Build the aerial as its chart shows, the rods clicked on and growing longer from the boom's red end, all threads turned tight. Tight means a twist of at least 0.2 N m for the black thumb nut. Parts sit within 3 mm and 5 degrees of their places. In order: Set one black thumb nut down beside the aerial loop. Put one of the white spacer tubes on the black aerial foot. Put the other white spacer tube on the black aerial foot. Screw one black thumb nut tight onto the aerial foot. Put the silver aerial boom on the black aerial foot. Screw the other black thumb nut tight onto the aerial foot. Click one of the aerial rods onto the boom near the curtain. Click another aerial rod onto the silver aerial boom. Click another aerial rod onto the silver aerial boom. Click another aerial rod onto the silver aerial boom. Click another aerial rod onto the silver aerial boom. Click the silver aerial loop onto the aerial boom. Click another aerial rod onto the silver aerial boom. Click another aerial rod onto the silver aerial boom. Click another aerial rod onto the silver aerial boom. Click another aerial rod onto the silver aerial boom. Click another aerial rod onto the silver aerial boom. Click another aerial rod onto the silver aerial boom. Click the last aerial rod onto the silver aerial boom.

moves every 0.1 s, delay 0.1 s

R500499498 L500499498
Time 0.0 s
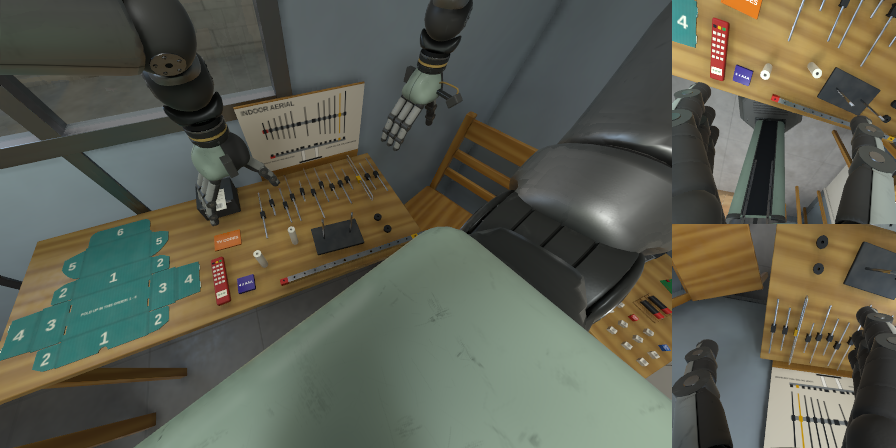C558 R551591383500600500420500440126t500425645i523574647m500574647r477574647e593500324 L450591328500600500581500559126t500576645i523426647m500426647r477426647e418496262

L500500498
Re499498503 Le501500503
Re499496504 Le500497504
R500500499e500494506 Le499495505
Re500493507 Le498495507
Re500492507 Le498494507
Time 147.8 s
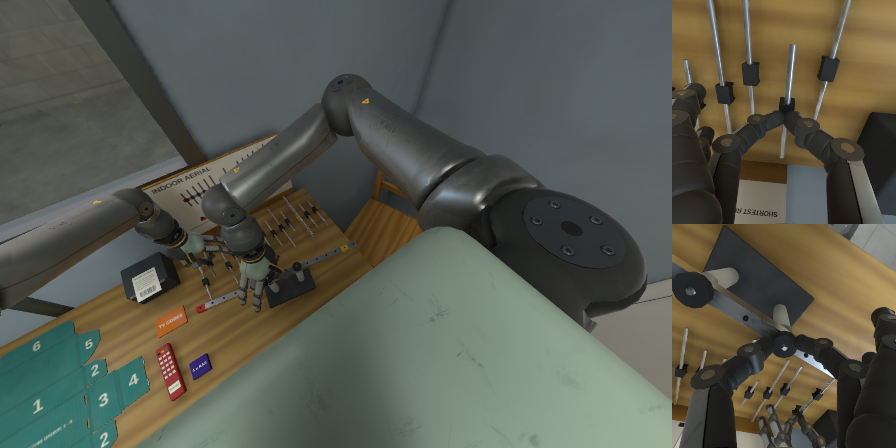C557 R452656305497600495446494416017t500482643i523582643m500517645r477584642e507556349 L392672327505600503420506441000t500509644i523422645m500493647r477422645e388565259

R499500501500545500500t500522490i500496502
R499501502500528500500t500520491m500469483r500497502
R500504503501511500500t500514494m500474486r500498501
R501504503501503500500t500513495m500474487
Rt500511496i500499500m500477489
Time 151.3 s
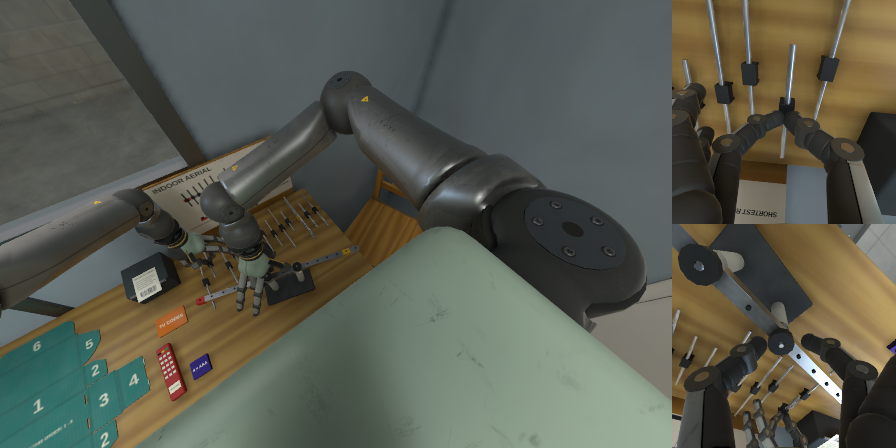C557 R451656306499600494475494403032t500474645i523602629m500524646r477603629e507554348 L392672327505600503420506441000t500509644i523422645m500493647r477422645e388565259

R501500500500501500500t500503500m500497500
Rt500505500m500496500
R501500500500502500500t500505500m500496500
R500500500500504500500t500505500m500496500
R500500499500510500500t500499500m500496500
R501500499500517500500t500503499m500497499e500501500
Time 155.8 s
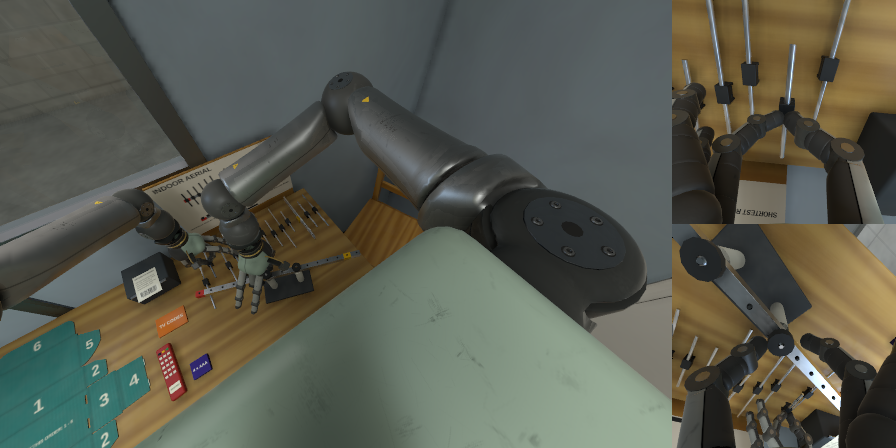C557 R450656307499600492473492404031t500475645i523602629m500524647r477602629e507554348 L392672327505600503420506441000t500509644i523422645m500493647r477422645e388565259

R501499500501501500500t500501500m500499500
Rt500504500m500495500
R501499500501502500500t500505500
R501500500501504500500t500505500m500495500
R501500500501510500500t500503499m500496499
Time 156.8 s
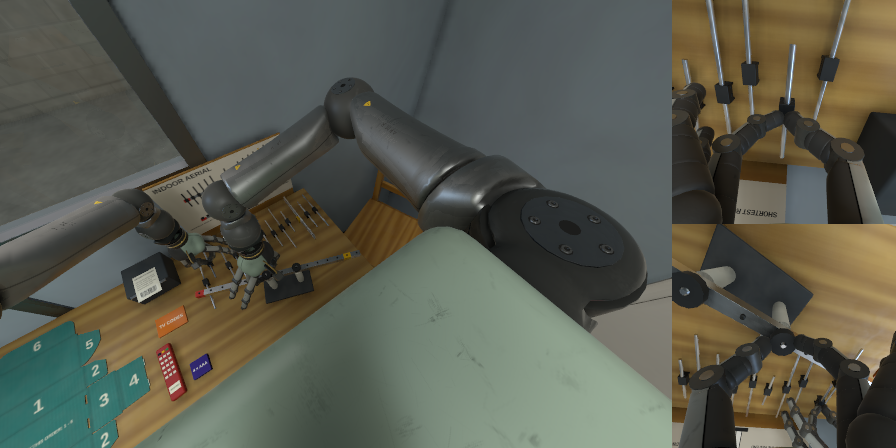C558 R450656307496600496434495425019t500480644i523597634m500517646r477597634e508557348 L392672327505600503420506441000t500509644i523422645m500493647r477422645e388565259

R500498500500521500500i500493505r500493505
R501498500500508500500i500493504r500493504
Ri500495503r500494504
Ri500494503r500493504
Ri500493504r500493504
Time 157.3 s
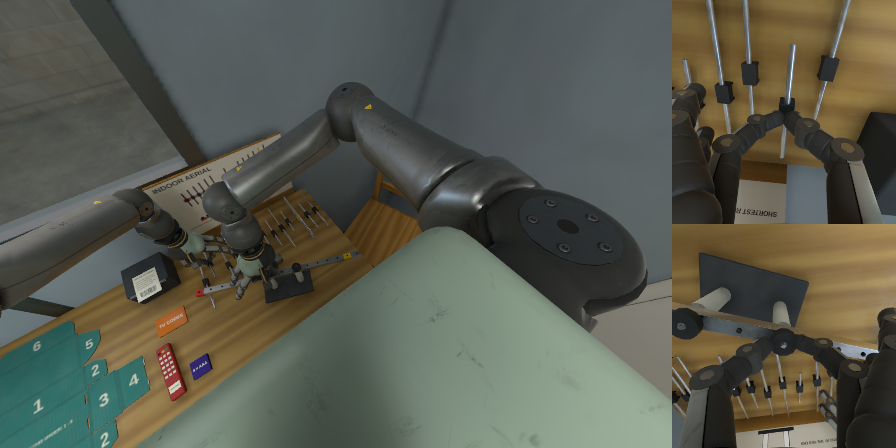C558 R450656308496600497418495443019t500480644i523588640m500517646r477588640e509558348 L392672327505600503420506441000t500509644i523422645m500493647r477422645e388565259

Rr500496502
Ri500495503r500497501
hold
R501497498r500497501
hold
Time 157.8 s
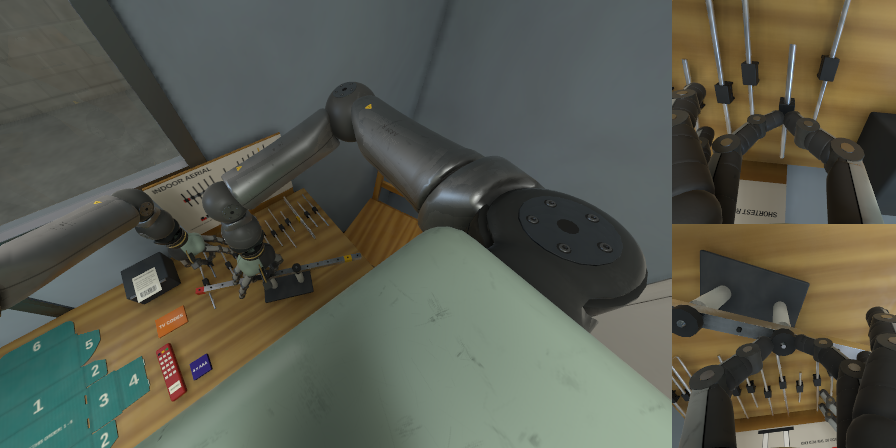C558 R450656308496600497418495443018t500480644i523580645m500517646r477581644e509558348 L392672326505600503420506441000t500509644i523422645m500493647r477422645e388565259

hold
R501498498500523500500e500501500
R501498498500542500500e498495500
R501498498500532500500
R501498501
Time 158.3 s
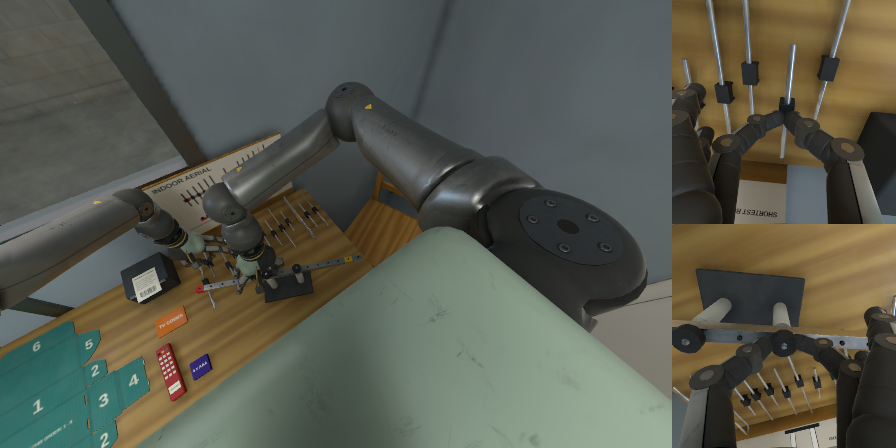C558 R450656307495600498405495470017t500481644i523580645m500516645r477579644e508557348 L392672326505600503420506441000t500509644i523422645m500493647r477422645e388564259

Rt500523489i500501499m500464478r500499501
R502502504500501500500
Rt500518492i500500499m500468480
Rt500516493i500498501m500470482r500499500
Rt500515493m500472483
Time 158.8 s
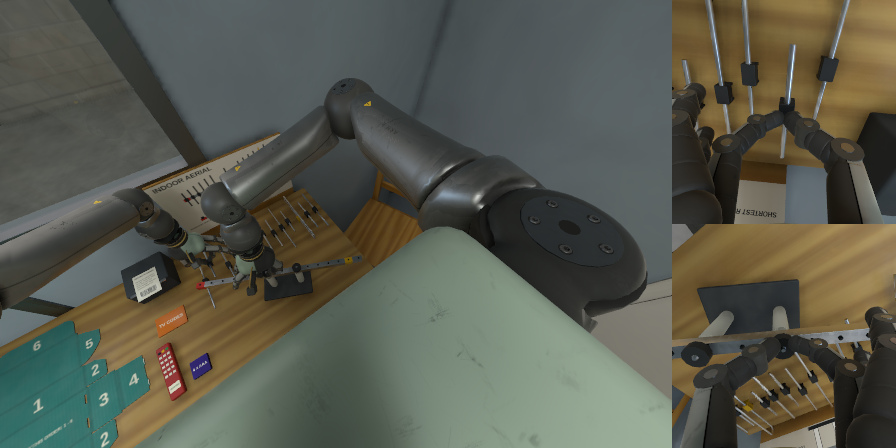C557 R449655307494600499402494480007t500487641i523579644m500512645r477578645e508557349 L392672327505600503420506441000t500509644i523422645m500493647r477422645e388565259

Rt500513494i500499500m500473485 L499496498
Rt500506497i500507497m500483491r500508496 L494486495
Rt500493502i500518489m500502499r500514492 L487474490
Rt500485504i500518488m500514502r500521487 L478468483
R501499501501498499500t500483504i500516488m500517503r500514491 L472469479
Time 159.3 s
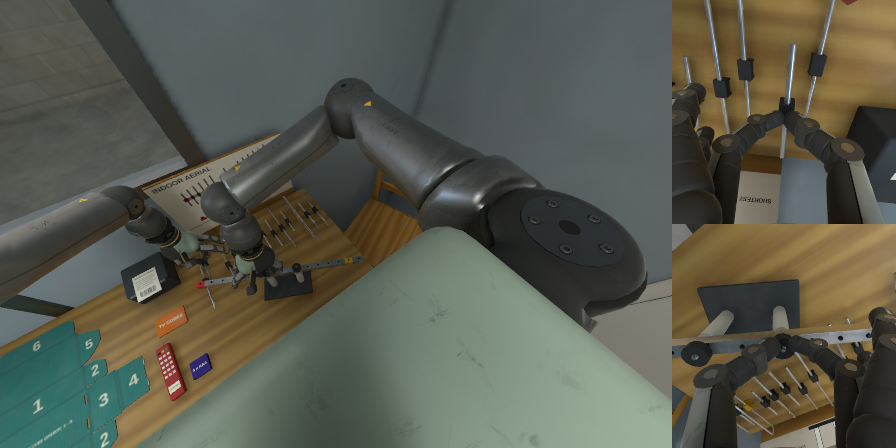C557 R449655307494600499402494481007t500487641i523586641m500512644r477584642e508557349 L389666325504600503420506441000t500509644i523422645m500493647r477422645e385561256

R499490500501492499500t500481504m500514502r500510492 L475478481
R495482499500484500500t500490501i500505496m500506500r500506495 L482488485
R492483499500475501500t500497500i500503498m500501500e494484498 L492495491
R489487498500468500500t500501500e490483495 L499498497
R487491498500465500500e486487494
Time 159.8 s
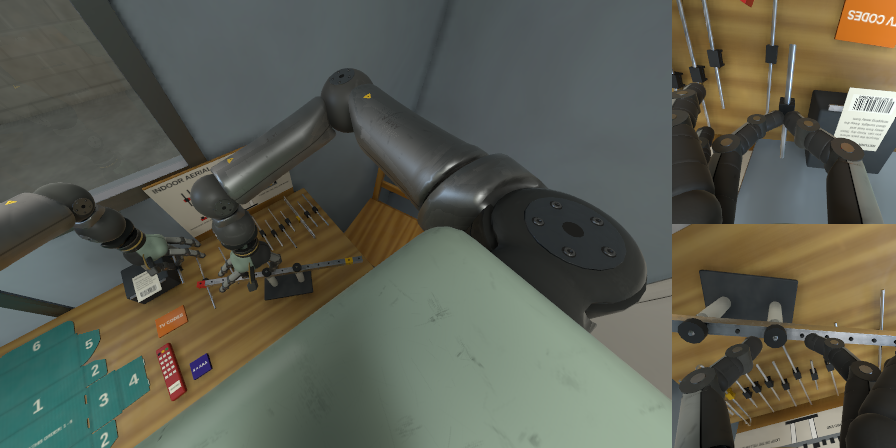C557 R447650308495600498409495459040t500469645i523602629m500528646r477602630e507552348 L378657316505600503420506441000t500509644i523422645m500493647r477422645e377555247

R485493498500464500500e486490493
R484495498500464500500e485491492
R485496498500465500500e484490490
R485497497500465500500e483489489
R485497497500465501500
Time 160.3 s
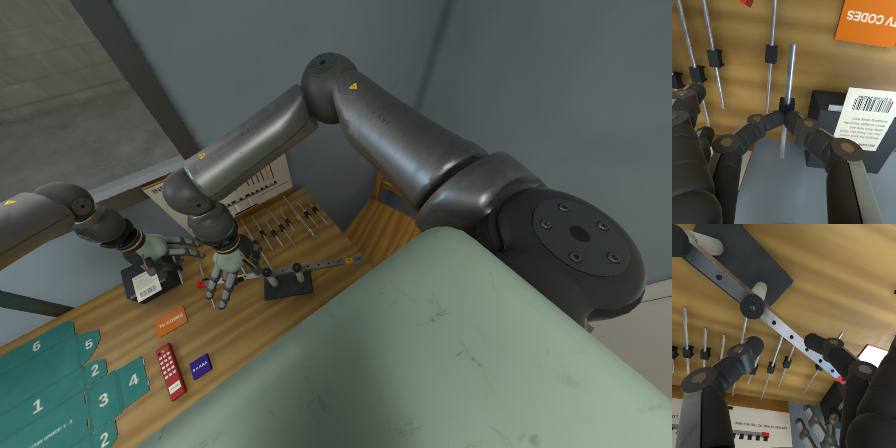C557 R439647307498600496454495412039t500471645i523603629m500527647r477603629e499545344 L378657316505600503420506441000t500509644i523422645m500493647r477422645e377555247

R485499498500465501500
R485503498500466500500
R488510498500474500500
R492514498500484500500
R497509499500492501500
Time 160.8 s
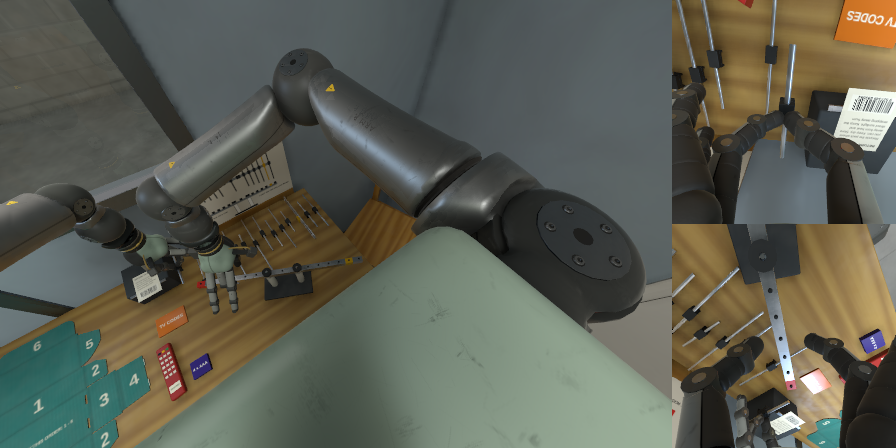C557 R430649305501600495515495401039t500471645i523603629m500527647r477603629e489543336 L378657316505600503420506441000t500509644i523422645m500493647r477422645e377555247

hold
hold
hold
hold
hold
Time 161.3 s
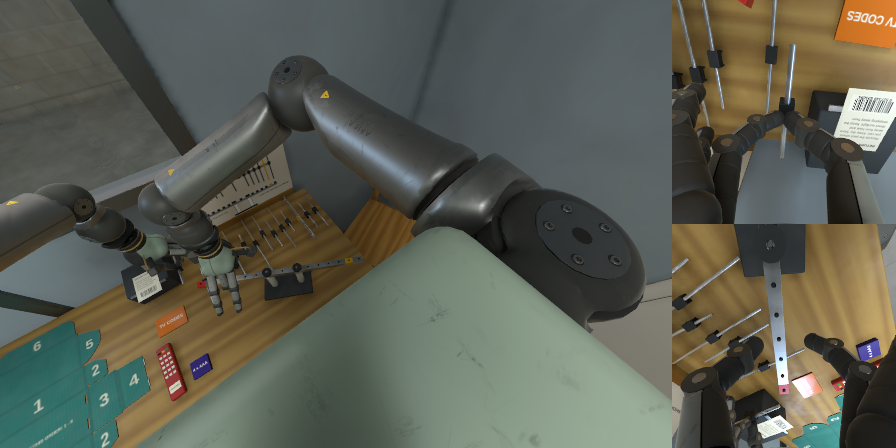C557 R430651305501600495519495402039t500471645i523603629m500527647r477603629e489544336 L378657316505600503420506441000t500509644i523422645m500493647r477422645e377555247

R501500500
hold
R502500500
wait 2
R501501500
R501511502500501500500
R501520503
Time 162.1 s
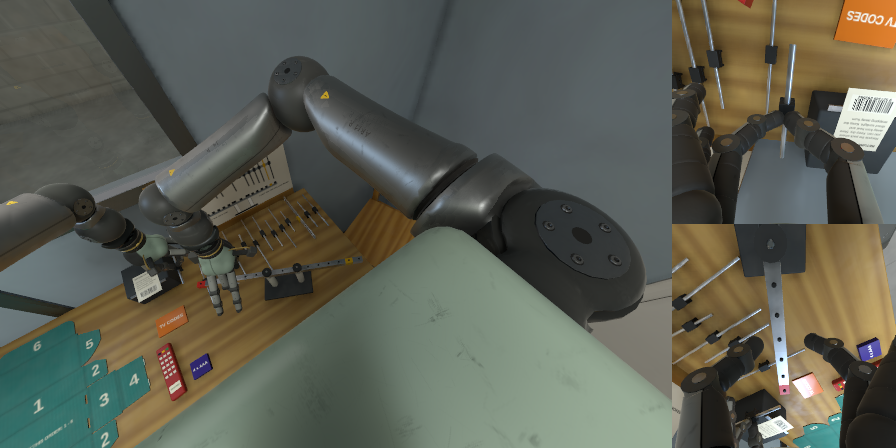C557 R430651306501600495519495402039t500471645i523603629m500527647r477603629e489544336 L378657316505600503420506441000t500509644i523422645m500493647r477422645e377555247

R502521502
R502516501
R502509500
R501503500501500500500
R501499500
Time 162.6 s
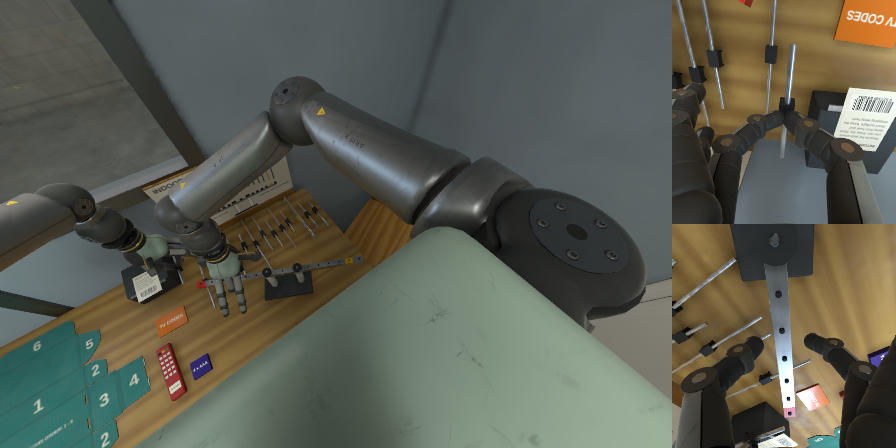C557 R430661306501600495518495402039t500471645i523603629m500527647r477603629e488550335 L378657316505600503420506441000t500509644i523422645m500493647r477422645e377555247

hold
hold
hold
Rt500504500m500496500
Rt500507500m500493500
Rt500510500m500490500
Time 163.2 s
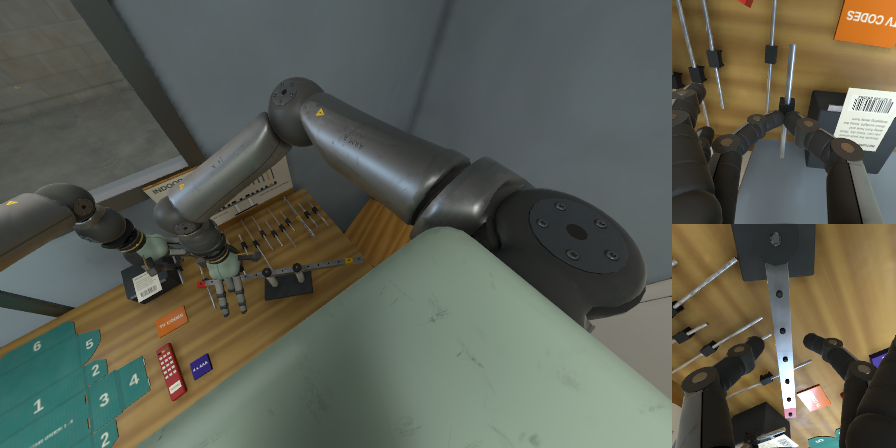C557 R429661307501600496518495402035t500473645i523603629m500525647r477603629e488550335 L378657316505600503420506441000t500509644i523422645m500493647r477422645e377555247

Rt500512500m500489500
Rt500504500m500498500
Rt500508497i500498501m500488496r500498502
Rt500502500i500499500m500498500r500501500
Rt500504500i500501499
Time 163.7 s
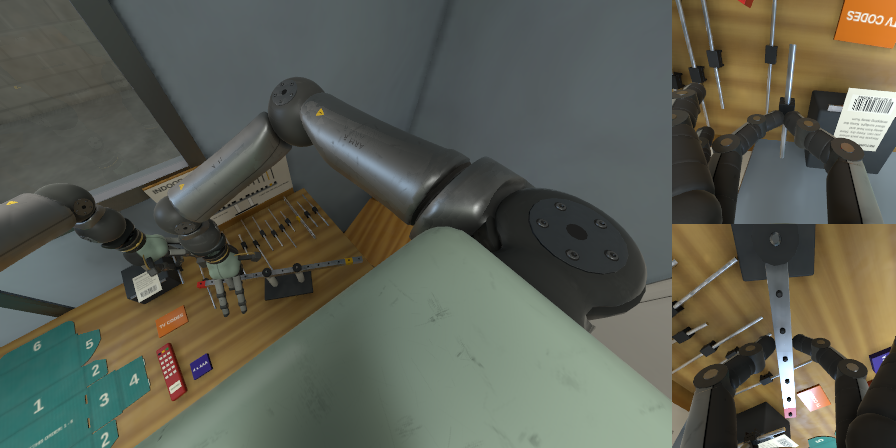C557 R429661307501600495518495402013t500483644i523601630m500514646r477602630e488550335 L378657316505600503420506441000t500509644i523422645m500493647r477422645e377555247

Rt500508497i500500501m500488495r500499501
Rt500517492i500496503m500474486r500496504
Rt500524487i500494505m500464477r500493506
Rt500523488i500492507m500465479r500492506
Rt500523488i500495504m500465479r500493505
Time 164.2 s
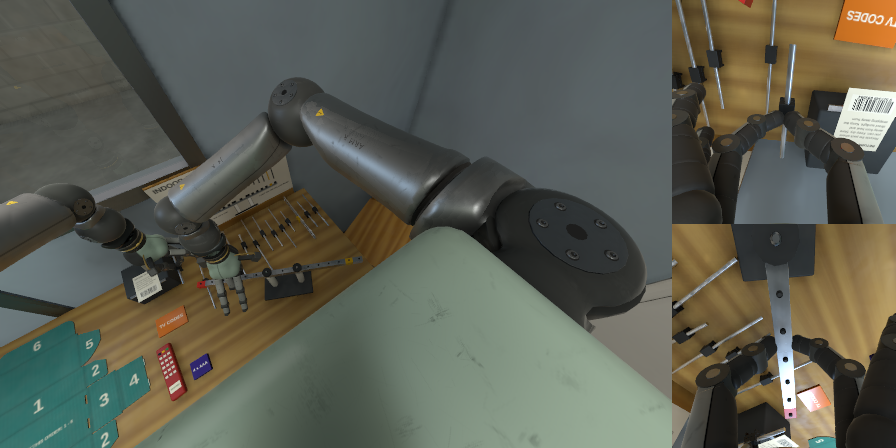C557 R430661307501600496518495402009t500486644i523595636m500513645r477598634e488550335 L378657316505600503420506441000t500509644i523422645m500493647r477422645e377555247

Ri500496503r500493505
Rr500493504
Ri500497502r500493504
R502498497500499500500r500494504
R503498492500496500500r500493504
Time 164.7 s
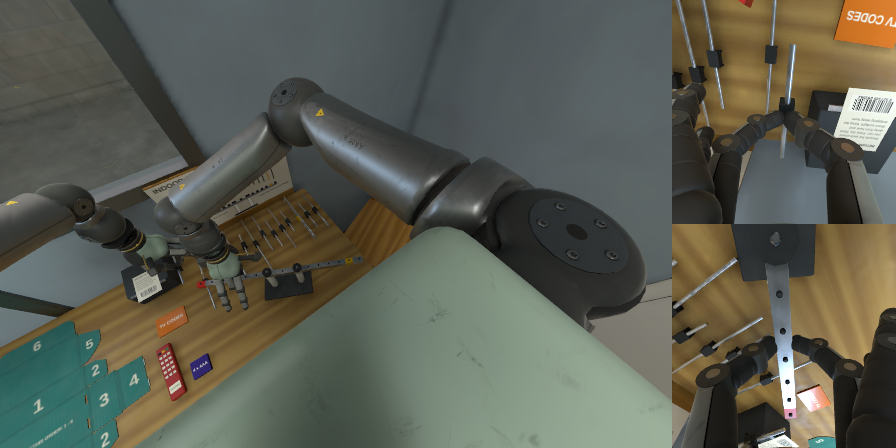C557 R430661306501600496518495402009t500486644i523589640m500513645r477586641e488550335 L378657316505600503420506441000t500509644i523422645m500493647r477422645e377555247

R503498488500493500500
R504498486500492500500i500499501r500498501e494497495
R504498486499492500500r500499500e493496496
R505499486499492500500
R505499487500492500500
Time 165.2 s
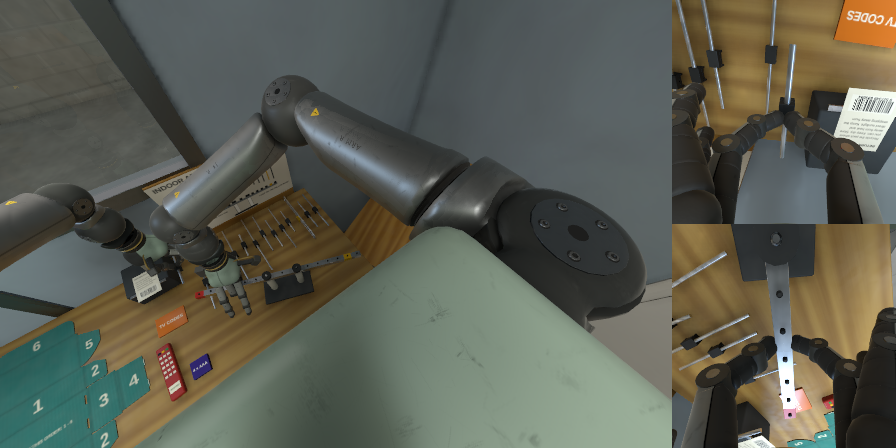C557 R430660301502600495530495405009t500486644i523588641m500513645r477581644e486549333 L378657316505600503420506441000t500509644i523422645m500493647r477422645e377555246

R505498487500492500500i500501499r500497501
R506499486500491500500
R506499487500492500500
R506498487500492500500
R506499487500492500500
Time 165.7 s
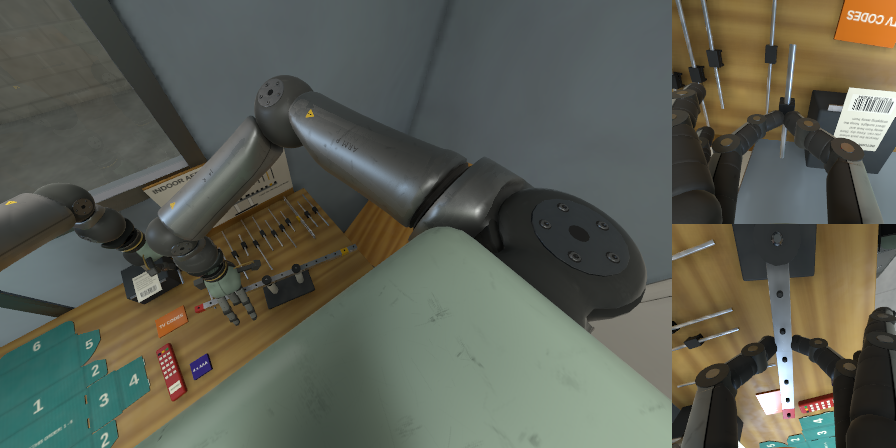C558 R432661295503600496543495410009t500485644i523584643m500512645r477578645e484548331 L378657316505600503420506441000t500509644i523422645m500493647r477422645e377555246

R505499490500493500500
R504498493
hold
hold
hold
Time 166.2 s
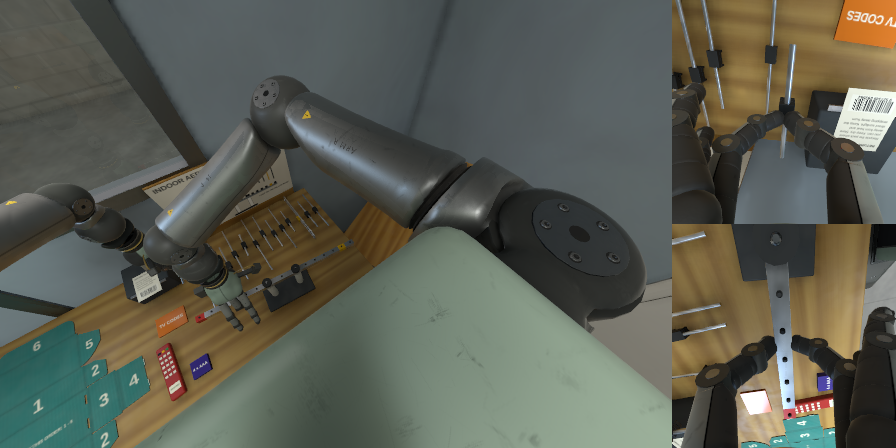C557 R433661292503600496550495414009t500485644i523584643m500512645r477578645e483547330 L378657316505600503420506441000t500509644i523422645m500493647r477422645e377555247

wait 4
Rt500512495i500502499m500481491
Rt500499500i500501500m500499500
Rm500501500
R502498500
Rt500500499i500499500m500500499
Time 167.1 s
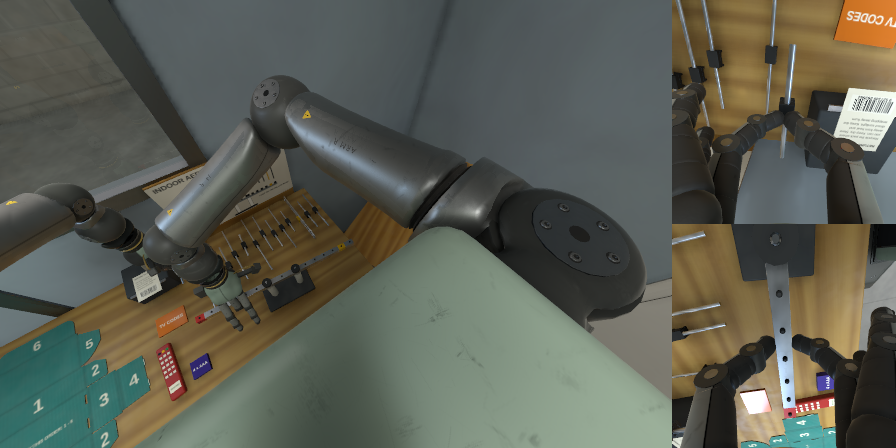C557 R433660292503600496550495414014t500483644i523584643m500515646r477578645e483547330 L378657316505600503420506441000t500509644i523422645m500493647r477422645e377555247

Rt500499500i500501500m500501500r500502499
R501499500t500495500i500503498m500505500r500506497
Rt500493500i500511493m500506500r500515492
Rt500495500i500511492r500517490
Rt500498501i500510493r500515490
Rr500510492 L501495499
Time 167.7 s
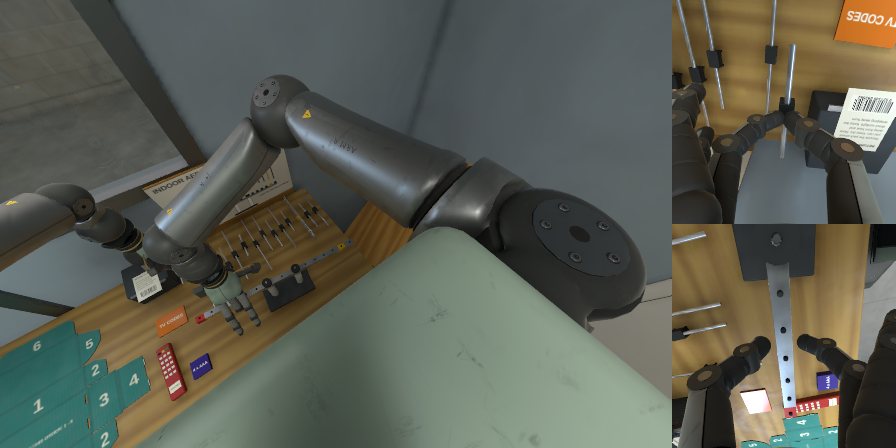C557 R433660292503600496550495414025t500478644i523593637m500521646r477593637e483547330 L378657316505600503420506441000t500509644i523422645m500493647r477422645e377555247

Ri500505496m500500501r500507494 L501488499
R502498500i500504496 L501486500
R502497500i500504496
R502490500
R501480500i500508493r500501499
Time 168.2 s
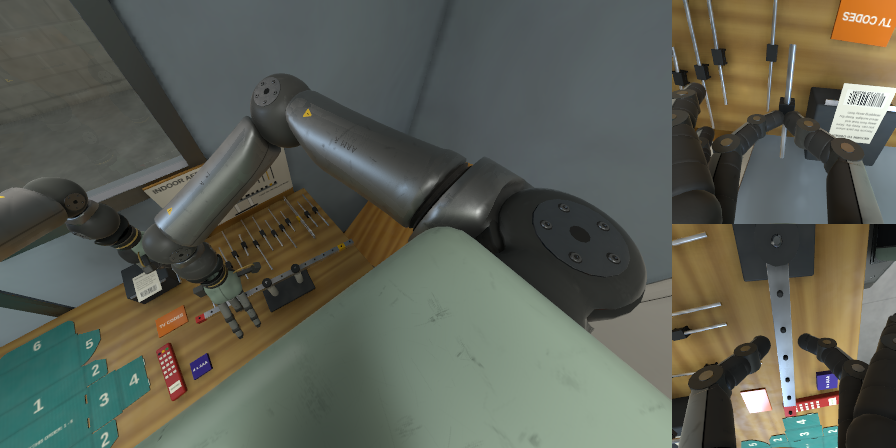C557 R433659292503600496550495414026t500478645i523596634m500521647r477602630e483547330 L378653316505600503420506441000t500509644i523422645m500493647r477422645e377553246

R501474499
R501474499i500506495
R501481499i500501499
R502491500
hold
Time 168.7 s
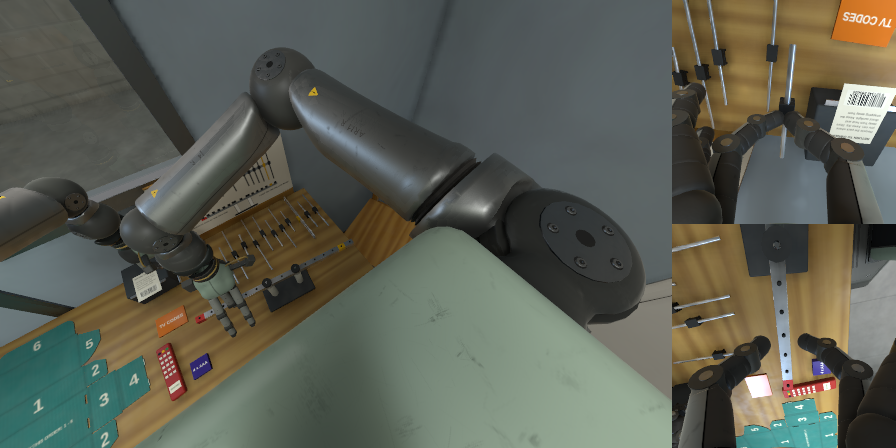C557 R433648292503600496550495414026t500478645i523603629m500521647r477602629e484540332 L378653316505600503420506441000t500509644i523422645m500493647r477422645e377553246

R501499500
hold
hold
L502498499
R502500499
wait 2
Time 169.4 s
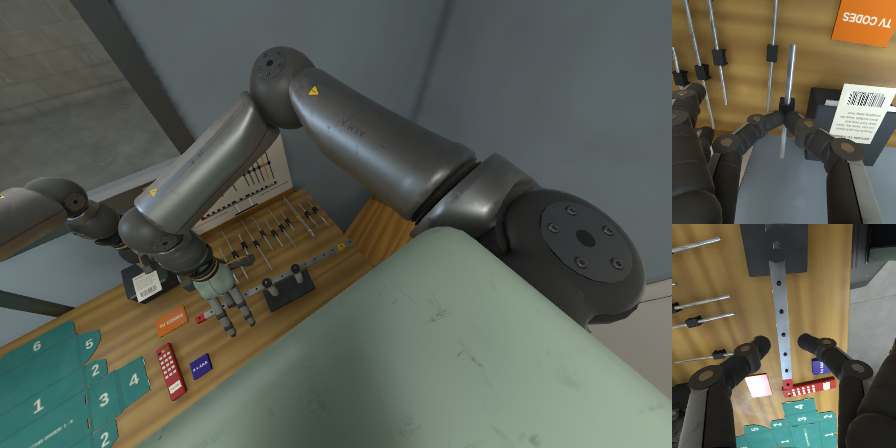C557 R433648292503600496550495414026t500478645i523602630m500521647r477602629e485540332 L378653316505600503420506441000t500509644i523422645m500493647r477422645e377553246

hold
B500504500
B500515500
L501499499 B500530501
B500541501
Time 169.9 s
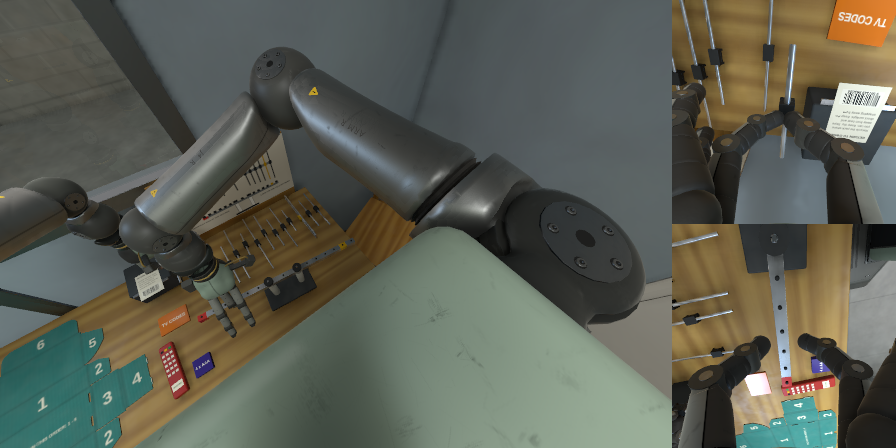C558 R432648292502600496550495414026t500478645i523602630m500521647r477602629e484540331 L377653316504600503420505441000t500509644i523422645m500493647r477422645e376553245

R495500495500500499500 B500543502
B500536502
B500522501
hold
hold
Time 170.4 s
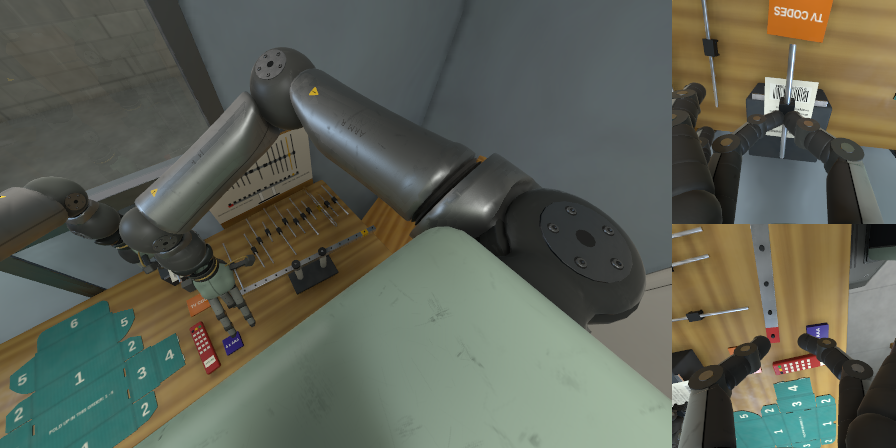C557 R435649293504600496550495414026t500478645i523602630m500521647r477602629e488540334 L380654318506600504420507441000t500509644i523422645m500493647r477422645e380553249

R506499503
hold
hold
hold
hold
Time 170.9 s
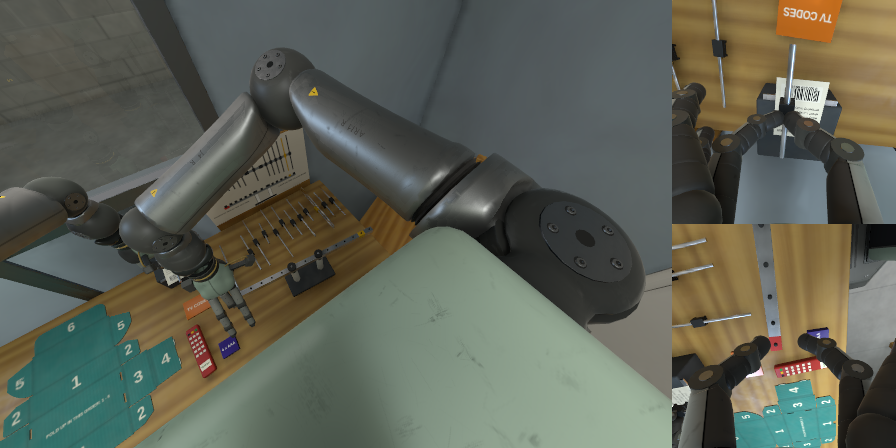C557 R433648292503600496550495414026t500478645i523602630m500521647r477602629e484540332 L378653316505600503420506441000t500509644i523422645m500493647r477422645e377553246

hold
L504498501
hold
R500498505500503500500t500501500m500498500 L497496497
R498497515500510500500 L490491491
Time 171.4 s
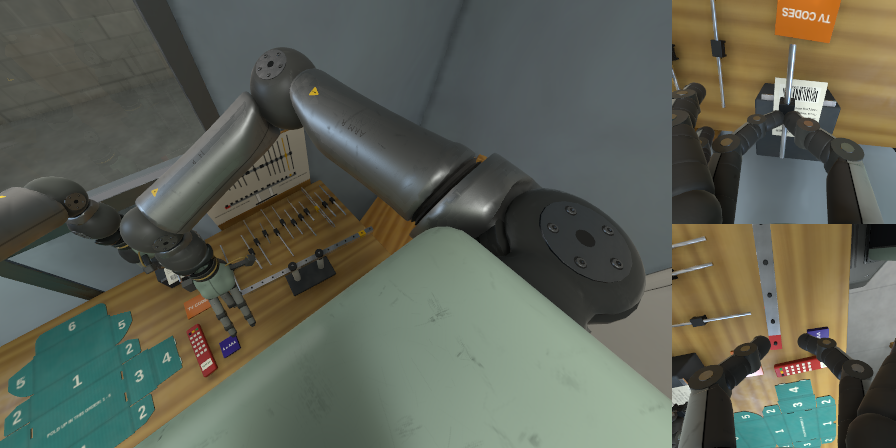C557 R433648293503600496549495413025t500478645i523602630m500521647r477602629e485540332 L377653316505600503420506441000t500509644i523422645m500493647r477422645e376553246

R497499528500519500500 L482490485
R497504539500527500500 L474495480
R496510546500532500500 L473501479
R496513547500534500500 L479506483
R496513546500534500500 L488508489
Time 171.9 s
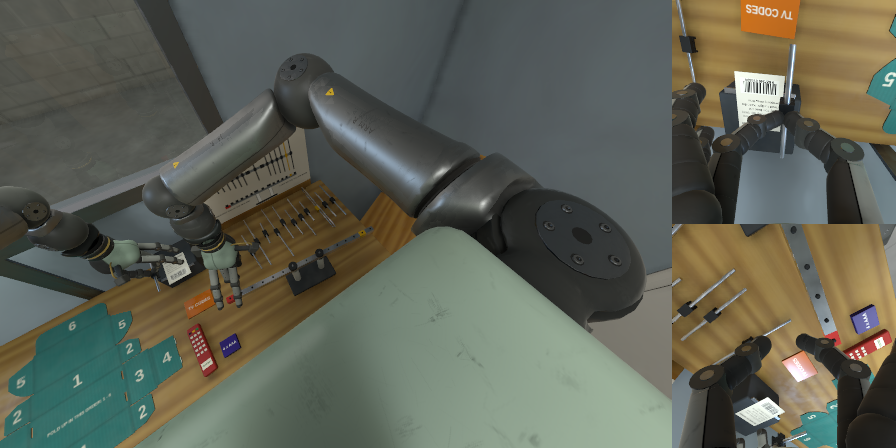C557 R431651311501600494507494400023t500479645i523602630m500519647r477602629e491544338 L366651308505600503420506441000t500509644i523422645m500493647r477422645e373551239

R496513546500534501500
R496513546501534501500 L501500499
R497514546501535500500e502515501
R496515544500534500500
R495518544501533501500 L501499499
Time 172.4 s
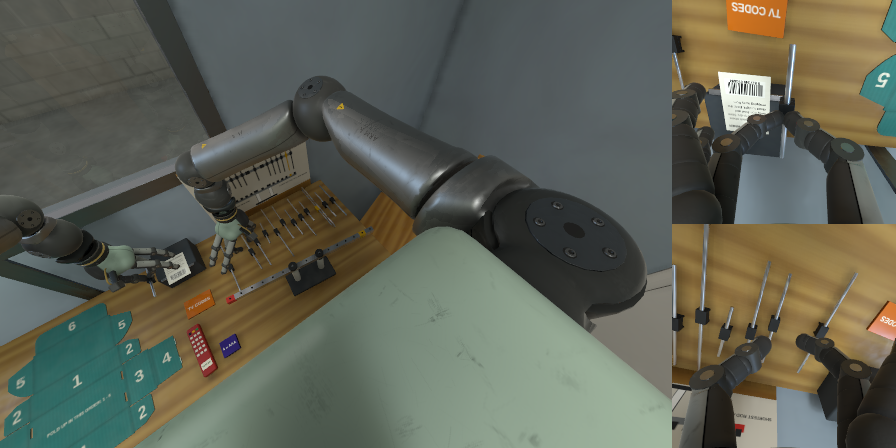C557 R427659336498600495445495416023t500479645i523602630m500519647r477602629e496553341 L364653306505600503420506441000t500509644i523422645m500493647r477422645e372552236

R497520536501528501500
R499521524501518500500
R500517512500508500500
R501508504
hold
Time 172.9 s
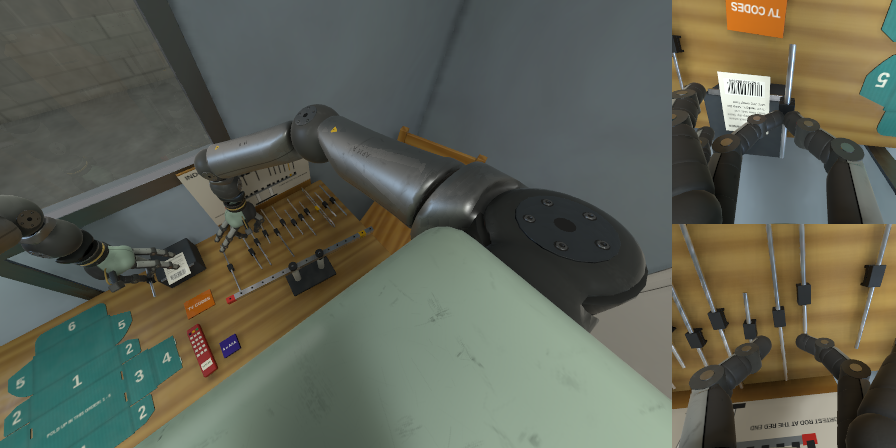C558 R426669350496600496419495441023t500479645i523602630m500519647r477602629e494563338 L364653306505600503420506441000t500509644i523422645m500493647r477422645e372552236

R502498500501500501500
hold
hold
R501499499
hold
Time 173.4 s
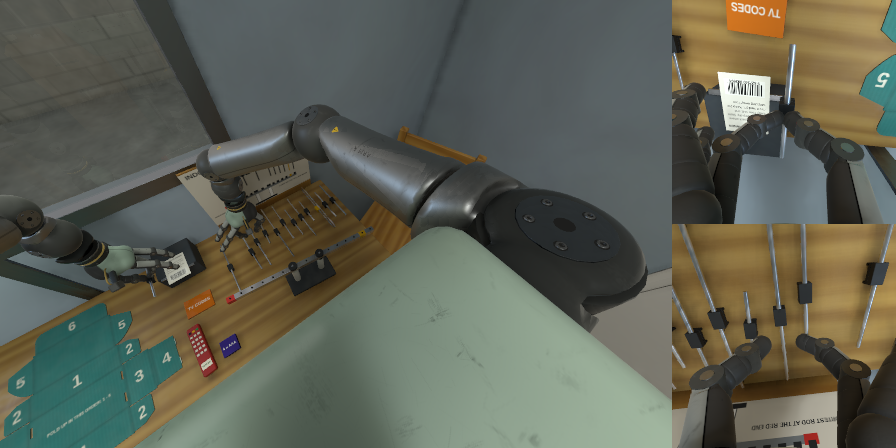C557 R426669350496600497419495441023t500479645i523602630m500519647r477602629e494563339 L364653306505600503420506441000t500509644i523422645m500493647r477422645e372552236

R500499498 L501499498
hold
L501499499
hold
hold
R504508499500499500500
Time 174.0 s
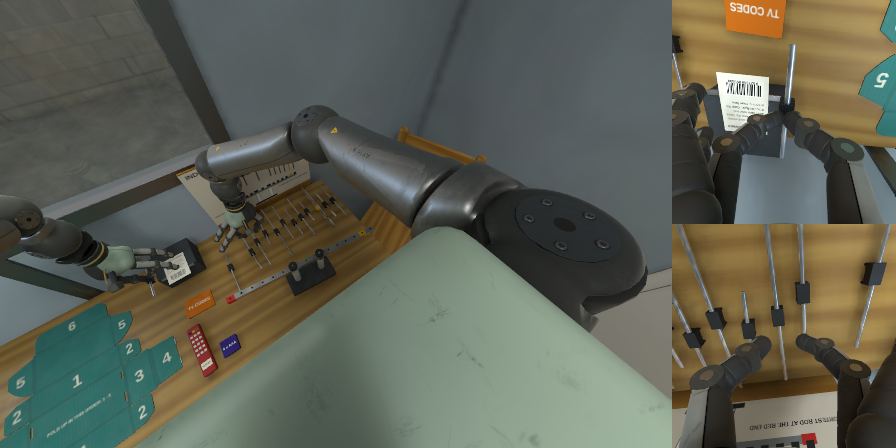C557 R425669350496600497419495441023t500479645i523602630m500519647r477602629e494563339 L364653306505600503420506441000t500509644i523422645m500493647r477422645e372552236

R505517498
R505521498500499500500
R503519499500499500500
R502515499
R502511499
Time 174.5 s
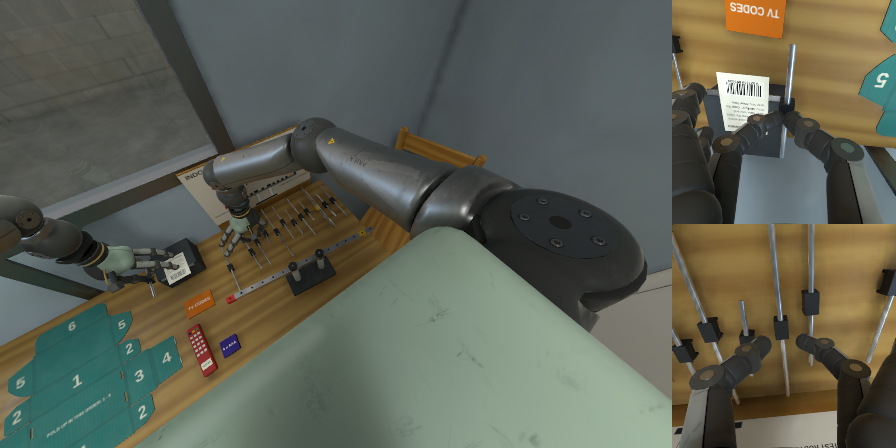C557 R426677350496600497420495440023t500479645i523602630m500519647r477602629e493568336 L364653306505600503420506441000t500509644i523422645m500493647r477422645e372552236

R502505500
hold
R502499500
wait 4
R503499500
hold
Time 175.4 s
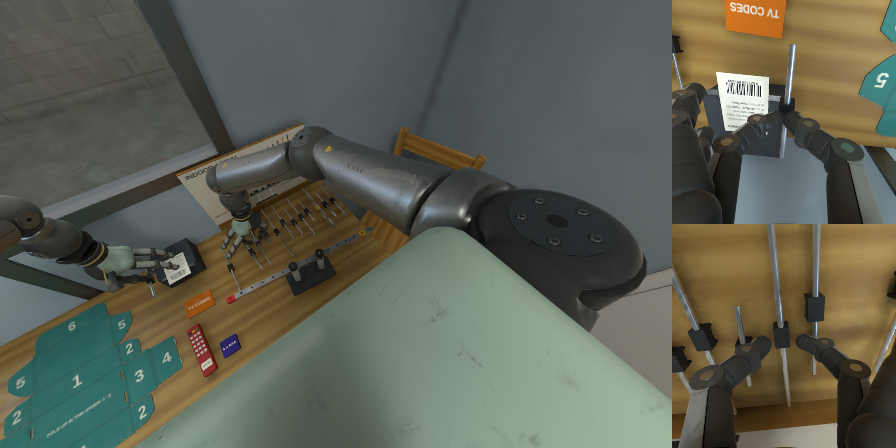C557 R426680350496600497420495440023t500479645i523602630m500519647r477602629e492570335 L364653306505600503420506441000t500509644i523422645m500493647r477422645e372552236

hold
hold
R501499498
hold
R501499498
hold
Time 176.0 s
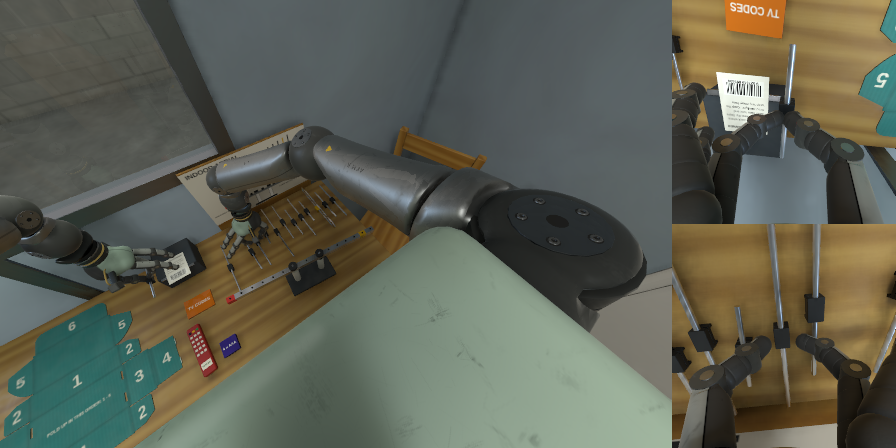C557 R426680350496600497420495440023t500479645i523602630m500519647r477602629e492570335 L364653306505600503420506441000t500509644i523422645m500493647r477422645e372552236

hold
hold
Rt500504500m500496500
Rt500505500m500494500
Rt500506500m500494500
Rt500506500m500494500
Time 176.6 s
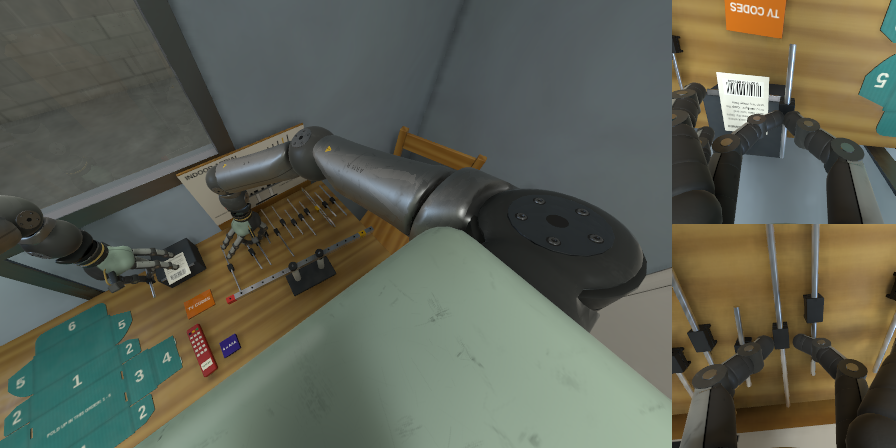C557 R426680349496600497420495440014t500483645i523602630m500514647r477602629e492570335 L364653306505600503420506441000t500509644i523422645m500493647r477422645e372552236

Rt500505500m500494500
Rt500506500m500494500
Rt500506500m500494500
Rt500506500m500494500
Rt500506500m500495499
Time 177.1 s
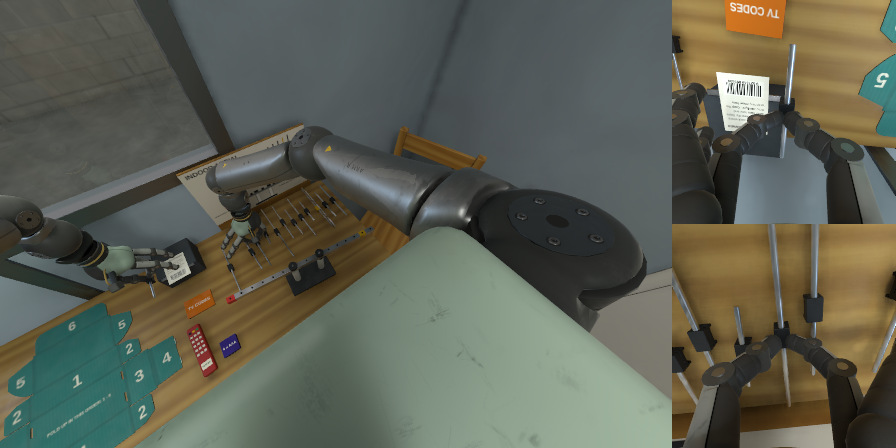C557 R426680349496600497420495440002t500489645i523602630m500509648r477602629e492570335 L364653306505600503420506441000t500509644i523422645m500493647r477422645e372552236

Rt500508497i500499501m500487494r500498502
Rt500513493i500496504m500477487r500496503
Rt500518489i500494505m500469481r500494505
Ri500494505r500494505
Ri500494505m500470481r500494505
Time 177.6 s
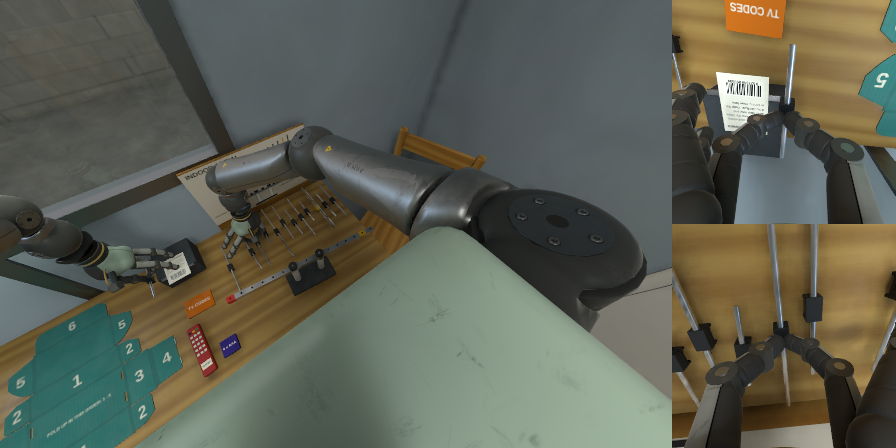C557 R426680349496600497420495440000t500492645i523598633m500507648r477598633e492570335 L364653306505600503420506441000t500509644i523422645m500493647r477422645e372552236

R502495500i500494505r500493505
R502487500i500493505r500493504
R502474499r500493504 L507495499
R504461498r500493504e507474513 L518489498
R510453498i500498501r500494503 L531487497500501500500
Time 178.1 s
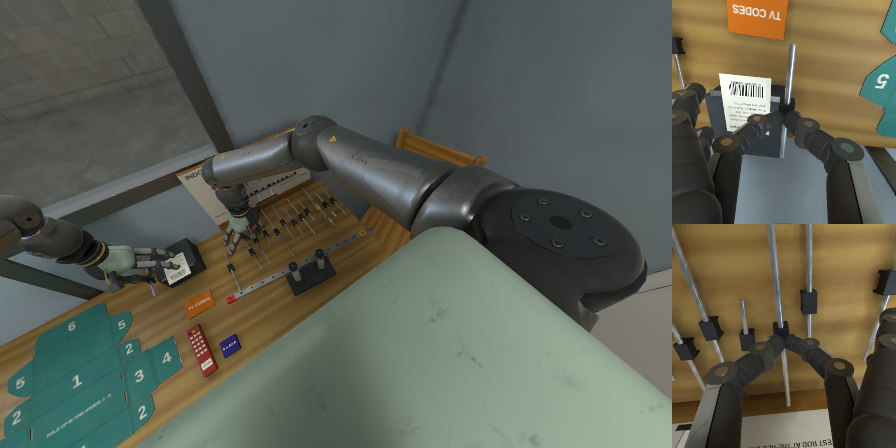C558 R426673349496600497420495440000t500492645i523589640m500507648r477588639e494567337 L366652305505600503420506441000t500509644i523422645m500493647r477422645e372552236

R519451498500501499500i500498501r500494503 L543490496500502500500e500494500
R529456497500502499500i500497502r500495503 L551493496500503500500
R539466496500502499500i500496502 L553495496500503500500
R548477496500502499500i500497502r500496502 L553497496500502500500
R552485496500502499500 L553496497500502500500
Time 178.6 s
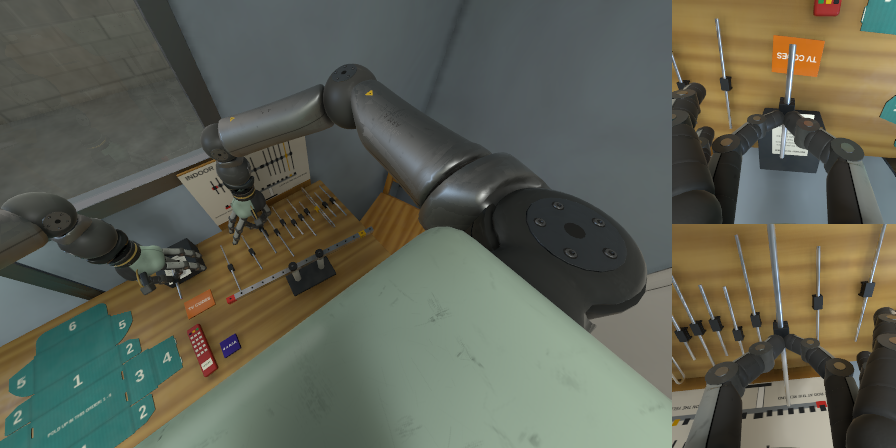C557 R440651348497600498419496442000t500492645i523585642m500507648r477580644e509551349 L389649304505600503417506444000t500509644i523422645m500493647r477422645e371550235

R554492495500502499500 L553496496500502500500
R554494495500502499500 L552497495500503500500
R554495495500502499500i500501499r500499501e546494508 L552497495e511500522
R553495495500502499500 L552497496500502499500e514495527
R554495495500502499500 L551497496500503499500e516492529
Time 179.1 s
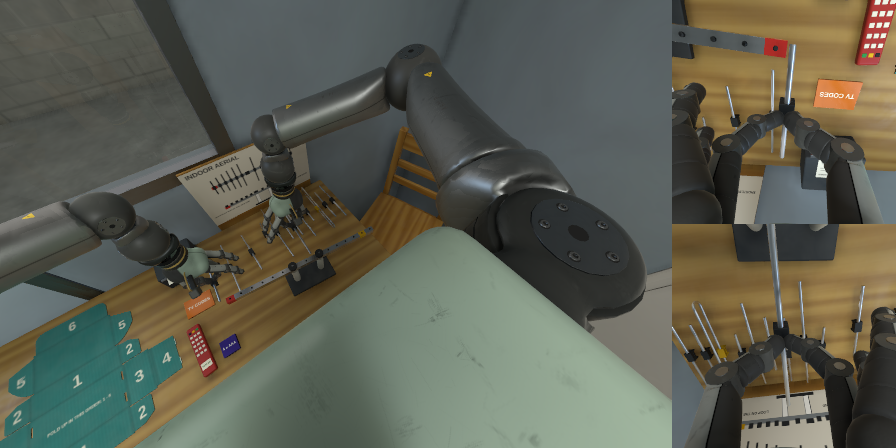C558 R469647346498600499417497445000t500492645i523585643m500507648r477578645e535548357 L417648301504600503415505447000t500509644i523422645m500493647r477422645e374551242

R553495495500502499500t500518490i500498501 L550498496500503500500e518496528
R554496495500502498500 L543501495
R554496494500502498500 L533504496500501500500
R552497494501502499500 L519505497
R552499494501502499500i500498501 L508503498
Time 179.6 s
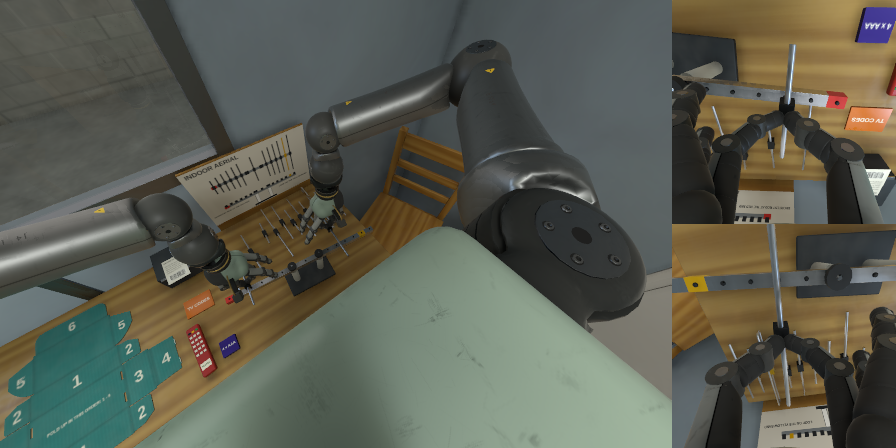C558 R497645343499600499415499448000t500492645i523583643m500507648r477577645e562546356 L439649300504600502413505450000t500509644i523422645m500493647r477422645e382551255

R543505495 L501500498
R529512496500501499500
R516512498
R506506499
hold
